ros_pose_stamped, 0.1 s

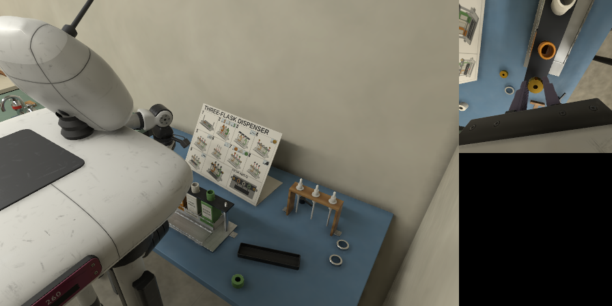R 561 255 159, -1 0 -100, -87 -50 1, 29. Base. Camera -49 -482 852, 67 49 -56, 59 -81 -1
pose: {position: {x: 0.5608, y: 0.2547, z: 0.1592}, orientation: {x: 0.865, y: -0.502, z: -0.006, w: 0.002}}
gripper: {position: 0.0288}
base: {forward: 0.0000, left: 0.0000, turn_left: 0.000}

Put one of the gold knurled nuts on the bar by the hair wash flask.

pose: {position: {x: 0.5608, y: 0.2546, z: 0.1502}, orientation: {x: 0.865, y: -0.502, z: -0.006, w: 0.002}}
gripper: {position: 0.0000}
base: {forward: 0.0001, left: 0.0001, turn_left: 0.000}
